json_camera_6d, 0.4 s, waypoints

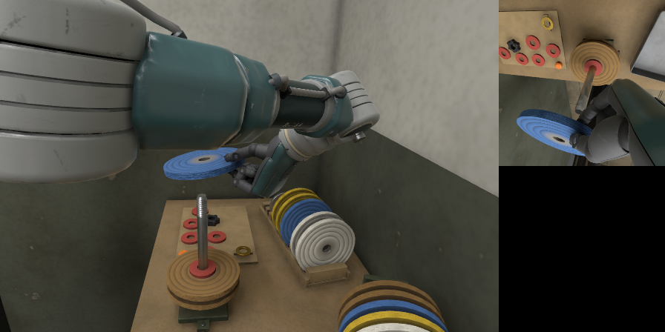R -29 -2 554, -82 -13 55, 5 95 30, 0, tips 15 36 124, 16 57 125, 7 45 63, -10 42 56, -22 42 51. Base. Camera 527, 4 -93 -36
{"arm": {"position": [-0.029, -0.002, 0.554], "rotation": [0.563, -0.280, 0.777, 0.054, 0.951, 0.304], "gripper": 0.000, "thumb": [0.015, 0.036, 0.124], "index": [0.016, 0.057, 0.125], "middle": [0.007, 0.045, 0.063], "ring": [-0.010, 0.042, 0.056], "little": [-0.022, 0.042, 0.051]}, "base": [0.000, 0.000, 0.000]}

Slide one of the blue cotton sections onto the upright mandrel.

{"arm": {"position": [-0.041, 0.023, 0.539], "rotation": [0.659, -0.244, 0.711, -0.052, 0.929, 0.367], "gripper": 0.000, "thumb": [0.018, 0.062, 0.113], "index": [0.021, 0.033, 0.114], "middle": [0.007, 0.045, 0.062], "ring": [-0.010, 0.042, 0.056], "little": [-0.021, 0.041, 0.052]}, "base": [0.000, 0.000, 0.000]}
